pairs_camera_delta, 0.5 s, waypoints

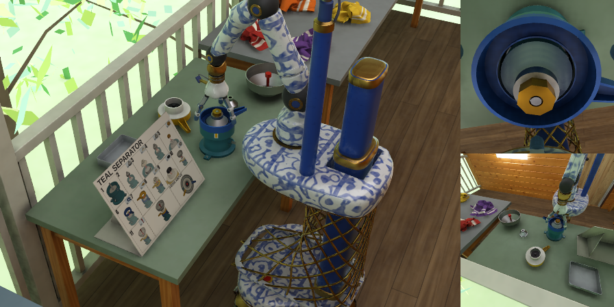R -50 -154 2283, 0 77 63, 94 -22 27, 142, tips 0 -82 147, 71 41 146, -71 41 147. Base. Camera 2242, 1 -77 -64

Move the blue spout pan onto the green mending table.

position x=+0 y=+19 z=+16 rotation rx=+0.5 ry=+0.0 rz=+0.1 thumb thumb_x=+0 thumb_y=+0 thumb_z=+0 index index_x=+0 index_y=+0 index_z=+0 middle middle_x=+0 middle_y=+0 middle_z=+0 | base forward=+0 left=+0 turn_left=+0.0
